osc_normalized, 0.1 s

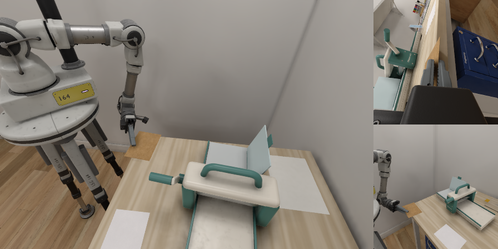R 234 210 4, 94 -30 -15, -23 -22 -95, 5. Camera 782 88 550, -61 45 -65, 60 80 -1

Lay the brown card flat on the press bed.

[0.003, 0.003, 0.009, 0.000, 0.000, 0.000, 1.00]
